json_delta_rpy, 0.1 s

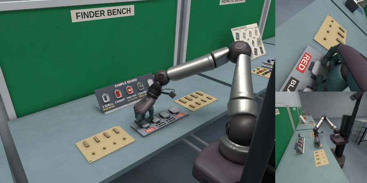R 437 161 18, 0 2 -100, -1 100 2, 13, tips 17 26 106, 18 64 106, 6 44 70, -10 40 62, -21 39 56. Base. Camera -222 682 625, 72 -53 -46, -60 -80 -1

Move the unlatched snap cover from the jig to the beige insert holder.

{"arm": {"position": {"x": 0.0, "y": 0.1, "z": -0.4}, "grip": 0.09, "index": {"index_x": -0.3, "index_y": -1.2, "index_z": 0.1}, "middle": {"middle_x": 0.0, "middle_y": 0.0, "middle_z": -1.8}, "ring": {"ring_x": 0.1, "ring_y": 0.0, "ring_z": -1.5}}}
